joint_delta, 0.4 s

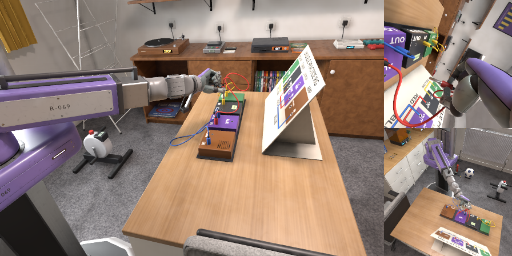R joints -55 80 59 71 -11 -152, 470 622 177, 85 44 -29, -46 89 2, 0, tips 18 36 105, 19 57 103, 7 32 70, -8 28 64, -17 31 56. Torso joints 660. Base. Camera 743 -186 550, -40 74 -54, 90 42 -9

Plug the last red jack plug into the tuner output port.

R421476534677664363500t502521485i504482488m500500500r500500499l500500500 B500500500
